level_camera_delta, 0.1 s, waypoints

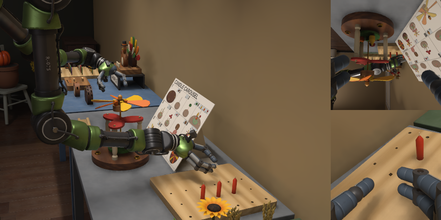R 183 596 1201, 87 46 -18, -29 20 -94, 29, tips 0 -24 146, 12 22 147, -12 22 147. L -226 463 1716, 38 51 -77, 91 -9 40, 90, tips 0 54 145, 12 -53 146, -12 -53 146. Base. Camera 685, 1 32 95, 100 -3 0

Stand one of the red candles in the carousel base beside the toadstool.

R520515476495522494501t500501500i500500499m500500500 L500500500500500500501t500500500i500500500m500500500 B500500500
